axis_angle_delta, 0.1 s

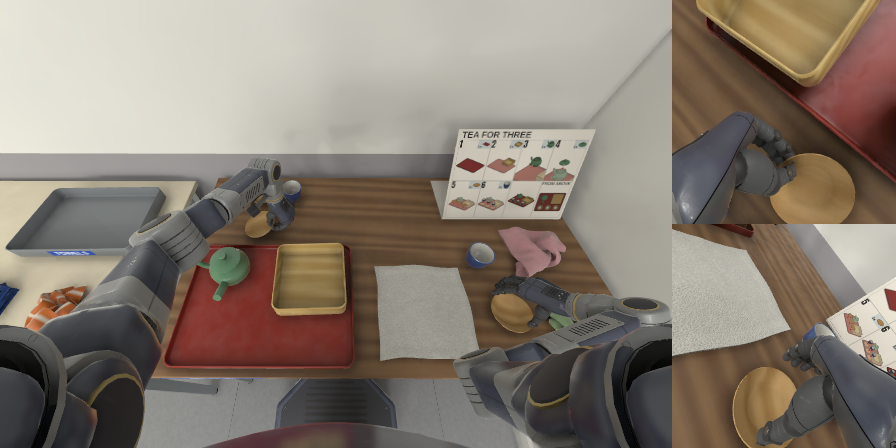R 316 -475 55, 2 1 -100, 83 56 2, 90, tips 15 -6 125, 21 100 126, 4 99 125, -12 100 121, -28 98 106. L 599 212 35, 15 55 -82, 21 80 57, 0, tips 15 -40 124, 23 -53 125, 6 -52 125, -10 -43 56, -22 -42 51. Base. Head 0 54. Camera 107 -1 730, 58 0 -82, 0 -100 0

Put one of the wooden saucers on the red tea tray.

right position: 0.0 0.0 0.0; gripper: 9.1; thumb: 0.0 0.0 0.0; index: 0.0 0.0 0.0; middle: 0.0 0.0 0.0; ring: 0.0 0.0 0.0; little: 0.0 0.1 -0.1
left position: 0.1 0.1 0.7; thumb: 0.1 -1.0 -0.4; index: -0.1 0.5 -0.2; middle: -0.1 0.5 -0.3; ring: 0.0 0.0 0.0; little: 0.0 0.0 0.0
base: 0.0 0.0 0.0
